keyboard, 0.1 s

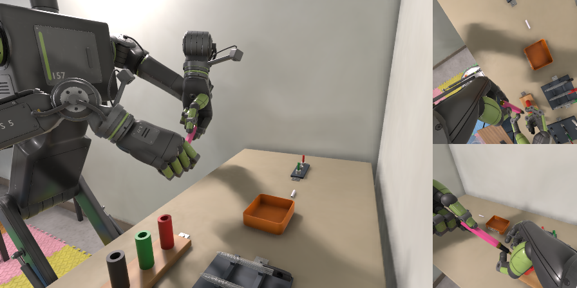R -87 184 480, 19 83 53, 94 1 -35, 11, tips 17 28 107, 18 65 108, 6 43 74, -10 40 66, -22 39 60. L -61 126 552, -28 58 -77, -21 -82 -54, 1, tips 15 -35 123, 16 -57 124, 7 -45 63, -10 -43 56, -22 -42 51. Base. Camera 1087, -1 27 96, 100 4 0

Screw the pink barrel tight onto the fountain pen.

R> x5 index 0 -3 0 L> x1
